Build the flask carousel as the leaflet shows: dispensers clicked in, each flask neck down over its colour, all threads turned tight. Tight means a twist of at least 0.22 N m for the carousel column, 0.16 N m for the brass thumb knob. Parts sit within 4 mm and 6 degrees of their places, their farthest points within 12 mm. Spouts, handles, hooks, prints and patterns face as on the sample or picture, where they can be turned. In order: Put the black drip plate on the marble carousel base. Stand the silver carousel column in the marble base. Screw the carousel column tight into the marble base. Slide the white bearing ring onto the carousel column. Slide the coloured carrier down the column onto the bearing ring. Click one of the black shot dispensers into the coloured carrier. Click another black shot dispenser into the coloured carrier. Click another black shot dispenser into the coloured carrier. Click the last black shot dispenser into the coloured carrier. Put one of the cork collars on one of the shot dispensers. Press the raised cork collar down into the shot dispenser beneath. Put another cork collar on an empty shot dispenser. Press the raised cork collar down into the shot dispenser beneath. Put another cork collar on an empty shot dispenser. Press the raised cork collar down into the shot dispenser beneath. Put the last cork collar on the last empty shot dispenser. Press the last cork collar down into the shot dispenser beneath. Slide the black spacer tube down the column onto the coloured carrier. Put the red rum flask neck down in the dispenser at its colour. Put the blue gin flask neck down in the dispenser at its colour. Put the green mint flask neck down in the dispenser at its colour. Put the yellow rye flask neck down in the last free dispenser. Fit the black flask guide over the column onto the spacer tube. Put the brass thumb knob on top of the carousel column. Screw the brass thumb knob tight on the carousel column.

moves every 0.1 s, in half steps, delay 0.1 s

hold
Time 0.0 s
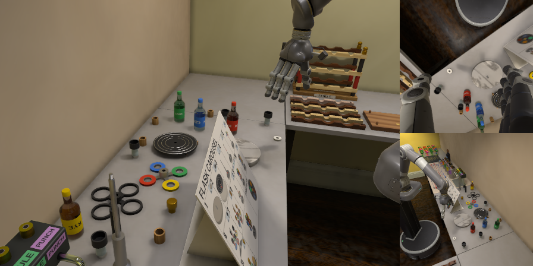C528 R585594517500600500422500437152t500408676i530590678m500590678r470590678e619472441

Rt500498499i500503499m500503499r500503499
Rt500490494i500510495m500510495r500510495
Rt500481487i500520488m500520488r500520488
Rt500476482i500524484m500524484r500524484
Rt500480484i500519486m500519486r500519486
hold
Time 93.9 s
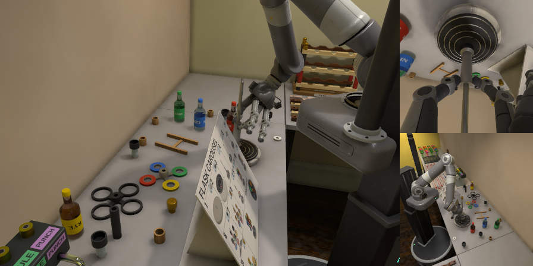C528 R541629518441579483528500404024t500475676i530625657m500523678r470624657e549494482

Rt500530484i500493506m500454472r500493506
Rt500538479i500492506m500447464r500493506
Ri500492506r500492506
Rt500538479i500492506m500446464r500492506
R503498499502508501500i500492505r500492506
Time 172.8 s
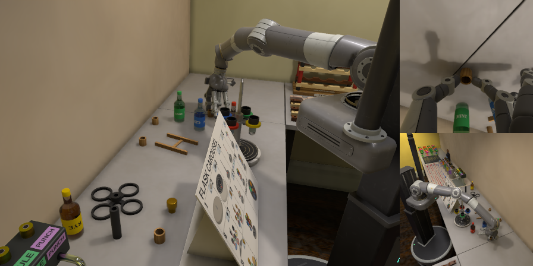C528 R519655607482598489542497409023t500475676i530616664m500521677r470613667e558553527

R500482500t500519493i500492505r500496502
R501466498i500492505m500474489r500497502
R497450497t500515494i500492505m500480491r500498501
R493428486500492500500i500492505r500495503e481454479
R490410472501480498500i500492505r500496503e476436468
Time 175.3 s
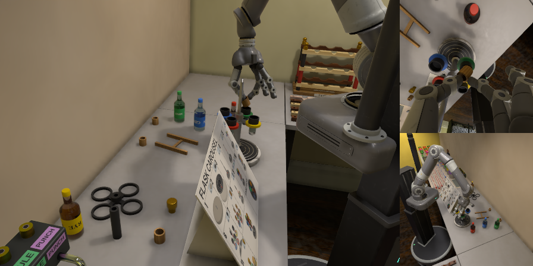C528 R548607530508598481595498530008t500480674i530594676m500512675r470594677e568474472

R500500500
hold
hold
R502498501498498506500
R504496502495498511500
R508496501490500518500
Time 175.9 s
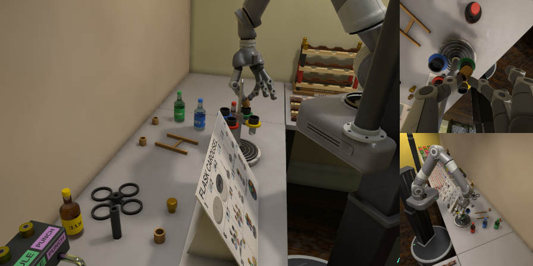C528 R548607530506598480595501530008t500480674i530594676m500512675r470594677e568475473

R511498500487500525500
R513500501488500530500
R513502501488502530500
R512504503486500529500
R510506502487500527500
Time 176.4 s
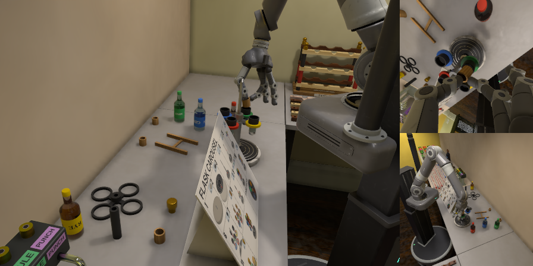C528 R551607530482593469592527529008t500480674i530594676m500512675r470594677e576472482

R508506501489500521500
R506504500494500515500
R502502501497502507500
hold
R500500500500500500500
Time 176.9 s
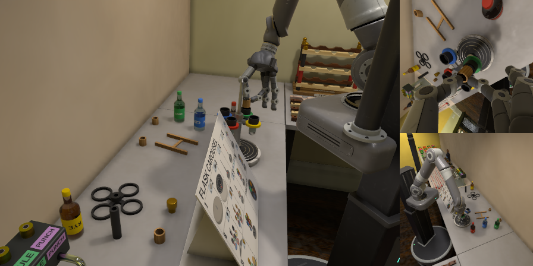C528 R552608531469587463587542526008t500480674i530594676m500512675r470594677e580474490

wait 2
R500504500
R503510499
R503512499
R500512500
R500510500
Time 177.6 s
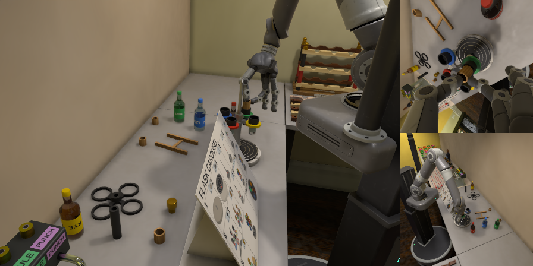C528 R552610530469587463587542526008t500480674i530594676m500512675r470594677e580475491

R500512500
R500512500
R500512500
hold
hold
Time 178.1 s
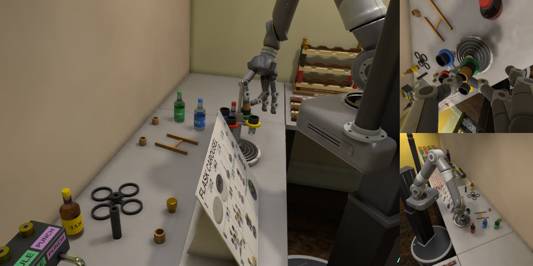C528 R552612531468587463587543526008t500480674i530594676m500512675r470594677e579476493

hold
R499502497t500513495i500503499m500484493r500503498
R499498497t500506498i500515492m500495498r500515492
R498492499t500497500i500521488m500508502r500524485
R498486499t500494501i500520487m500512503r500521486
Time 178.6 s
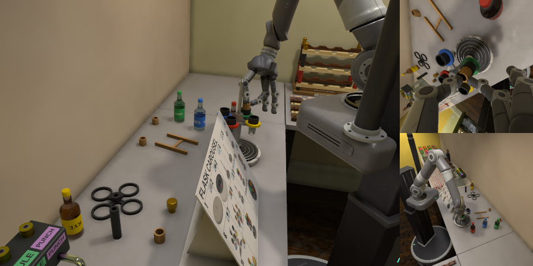C528 R552611530469587463587542526009t500480675i530603672m500512675r470603672e579476492

R498486499502500496500t500493502i500516489m500514504r500515489
R497488501503500493500t500495501i500511491m500508502r500509494
R494492500506500485500m500502501r500505496
R492494499510500476500r500503498
R488492497515500469500m500499500e468494448
